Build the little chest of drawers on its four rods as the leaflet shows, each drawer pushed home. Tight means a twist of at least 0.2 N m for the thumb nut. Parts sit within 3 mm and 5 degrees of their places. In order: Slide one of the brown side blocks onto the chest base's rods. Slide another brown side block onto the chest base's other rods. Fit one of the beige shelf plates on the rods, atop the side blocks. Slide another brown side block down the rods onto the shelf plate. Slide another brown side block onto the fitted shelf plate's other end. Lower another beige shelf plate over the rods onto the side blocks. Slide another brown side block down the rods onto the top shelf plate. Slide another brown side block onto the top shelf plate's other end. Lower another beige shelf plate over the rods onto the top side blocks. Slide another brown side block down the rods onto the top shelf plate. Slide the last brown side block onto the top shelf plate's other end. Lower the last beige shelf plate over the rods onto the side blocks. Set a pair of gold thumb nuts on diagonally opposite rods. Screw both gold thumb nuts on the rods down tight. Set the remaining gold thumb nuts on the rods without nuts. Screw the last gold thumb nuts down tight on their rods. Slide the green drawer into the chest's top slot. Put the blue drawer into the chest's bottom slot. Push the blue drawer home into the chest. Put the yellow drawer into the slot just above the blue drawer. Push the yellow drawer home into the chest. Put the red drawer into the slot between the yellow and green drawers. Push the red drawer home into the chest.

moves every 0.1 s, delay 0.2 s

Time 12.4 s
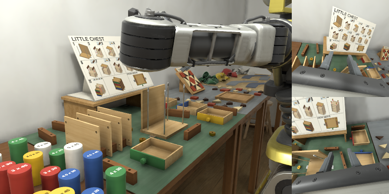C514 R546544540435569533545499590044e646527546 L486514468455533583584483552044e501505351

R504558496498495497500 L528498513518522505500
R504554496499496497500 L531501511515524505500
R503541497499497498500 L534506508512525505500
R502526497499498499500 L536510506508526505500
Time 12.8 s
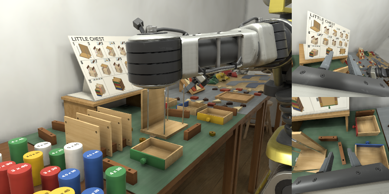C514 R547570538436572527538499593044e652532543 L497513474484506598597481517044e503511348

R501512499 L538515503504527506500
L539519501502528507500
L539526499497527507500
L539532497492525508500
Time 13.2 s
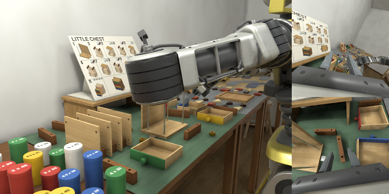C514 R548577537436573525536500593044e653534542 L514520476524499597597490476044e503517350

L537537495489522509500
L533541495487518510500
L527544495486513511500
L522547496486508511500
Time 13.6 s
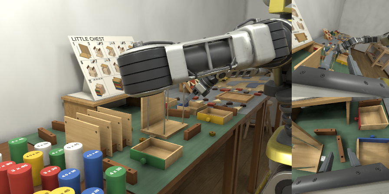C514 R548577537436573525536500593044e652534542 L530536475553518583584495447044e498514358

L519552497488505510500
L516555498490503510500
L514555498491501510500e493498525
L512550498492500509500e493495527
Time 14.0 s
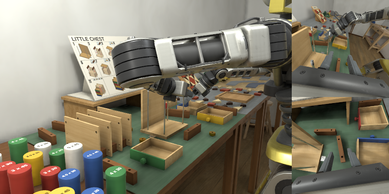C514 R548577537436573525536500593044e652534542 L539559473556541572580497440044e495513367

L508538498495500506500e495496523
L504524499497499504500e497497516
L502512499498499503500
hold
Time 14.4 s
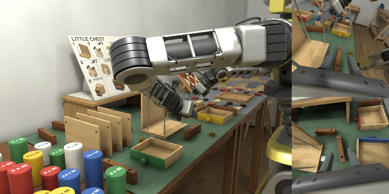C514 R548577537436573525536500593044e652534542 L543576473551552568580500440044e493512376

hold
hold
L500506500
L500514500
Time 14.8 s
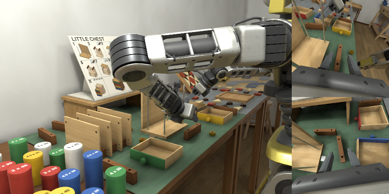C514 R548577537436573525536500593044e652534542 L543577473550553568580500440044e492511377

L500523500
L500528501
L500528500
L500524499
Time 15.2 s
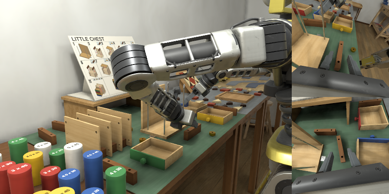C514 R548577537436573525536500593044e652534542 L543586473551553568580500440044e494520377

L499516500500500500500
L499509500
L500504500
hold
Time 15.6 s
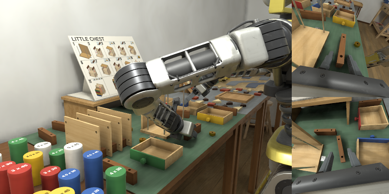C514 R548577537436573525536500593044e652534542 L543593473551553568580500440044e495527377

hold
L500500500500500500460
L500500500500500500460
L500500500500500500461
hold
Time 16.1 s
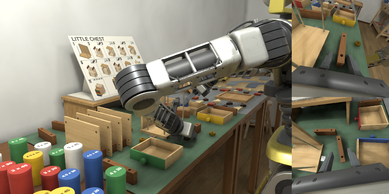C514 R548577537436573525536500593044e652534542 L543594473551553568580500440023e495527377

hold
hold
L500494500
L500486500
L499472502501499499500
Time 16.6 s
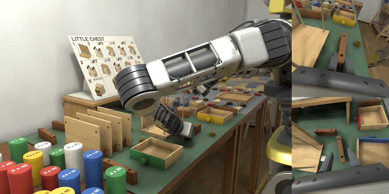C514 R548577537436573525536500593044e652534542 L543593473551553568580500440017e495526377

L498459504502497498500
L497448506502495498500
L497441507503493497500
L497439508504493497500
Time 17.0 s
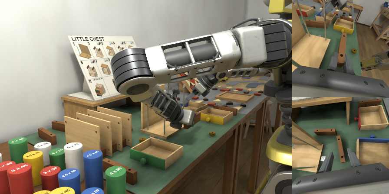C514 R548577537436573525536500593044e652534542 L542576474548551571583500444017e493513376

L497439509504492496500
L494440511505489495500
L491443514506485494500
L486454519506479492500e506464505
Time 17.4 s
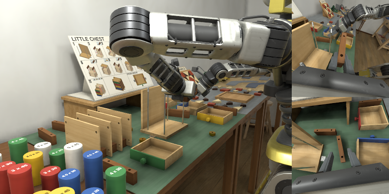C514 R548577537436573525536500593044e652534542 L540549478540543581590498456017e493493374

L480466524506474490500e505472516
L474480525505470489500e504478527
L471490524503467488500e502486533
L472497518498466490500e504486538
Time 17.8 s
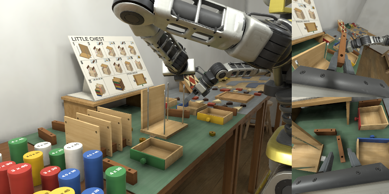C514 R548577537436573525536500593044e652534542 L530533489507531595599484498017e496480380

L476502510494467492500e510480542
L481505501491469496500
L485506492489471499500
L488507482487472502500
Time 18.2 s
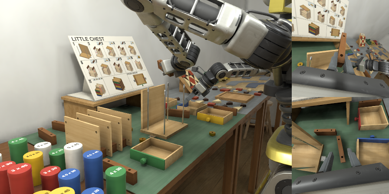C514 R548577537436573525536500593044e652534542 L521533492470539587588476541017e499471397

L491509474486475504500
L494514470486479506500
L496518471488484506500
L499517481493491504500
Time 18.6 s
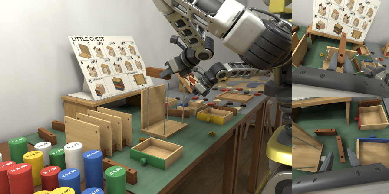C514 R548577537436573525536500593044e652534542 L516538481439552561567492574017e508464411

L500513492497496502500
L500507497
hold
hold
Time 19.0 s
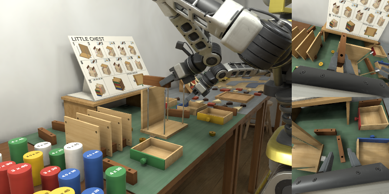C514 R548577537436573525536500593044e652534542 L516543476432553551560500580017e509466418

hold
R500506500 L500501501
R500514500 L500503500
R500523499 L500504500
R500529499 L500505500499500500500
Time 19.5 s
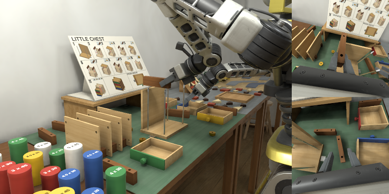C514 R548579537436573525536500593044e652535541 L516544476432553551560499580017e509466418

R500528499 L500510500
R500524500 L501516500
R500516500 L501525500e501517518
R500509500500499500460 L500534500
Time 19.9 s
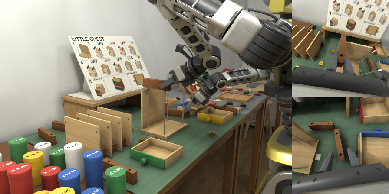C514 R548590537436573525536500593044e652540539 L516547476432553551560500580017e509469421

R500503500500499500460 L500538500
R500501500500500500460 L500540500e496539517
L500540500e490549508
L501540500e487554500
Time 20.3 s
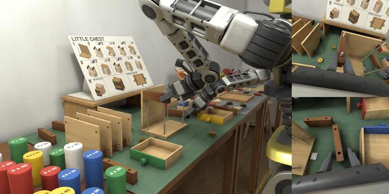C514 R548594537436573524536500593044e652541539 L516565476432553551560500580017e507483429

R500500500500500500468 L500540499e489554495
Re501499500 L500539499e492550493
L500534500e495542491
L500527500e498535491
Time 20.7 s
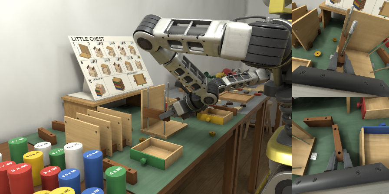C514 R548594537436573524536500593017e652541539 L516580476432553550560500580017e503506428

L500516500e498522492
L501508500500500500517e499513495
hold
hold
